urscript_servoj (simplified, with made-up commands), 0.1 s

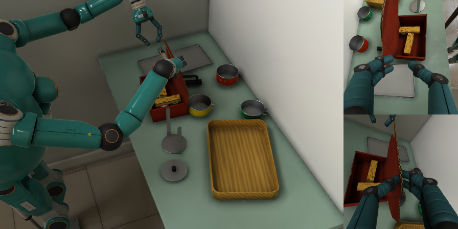R joints 75 25 -31 68 71 -60 29, 665 49 1029, 41 71 -58, 85 -7 52, 0, tips 0 -9 145, 12 6 146, -12 6 146. L joints 67 47 -14 59 79 -96 14, 625 280 1000, 20 -53 -82, -98 -7 -19, 30, tips 0 24 145, 12 -23 146, -12 -23 147. Torso joints 473. Base. Camera 291 -1271 2151, 18 68 -71, 96 -28 -2
right: servoj([1.3046, 0.4292, -0.5413, 1.1856, 1.2392, -1.0500, 0.5088])
right: rq_move(255)
right: set_thumb([0.000, -0.009, 0.145])
right: set_index([0.012, 0.006, 0.146])
right: set_middle([-0.012, 0.006, 0.146])
left: servoj([1.1779, 0.8188, -0.2382, 1.0329, 1.3838, -1.6672, 0.2478])
left: rq_move(195)
left: set_thumb([0.000, 0.024, 0.145])
left: set_index([0.012, -0.023, 0.146])
left: set_middle([-0.012, -0.023, 0.147])
set_torso([0.473])
set_base([0.000, 0.000, 0.0000])

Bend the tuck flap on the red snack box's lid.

right: servoj([1.3146, 0.4230, -0.5347, 1.1531, 1.2636, -1.0584, 0.4760])
right: set_thumb([0.000, 0.007, 0.138])
right: set_index([0.012, -0.009, 0.138])
right: set_middle([-0.012, -0.006, 0.141])
left: servoj([1.1770, 0.8184, -0.2384, 1.0324, 1.3838, -1.6668, 0.2474])
left: set_index([0.012, -0.023, 0.147])
set_base([0.000, 0.000, 0.0006])
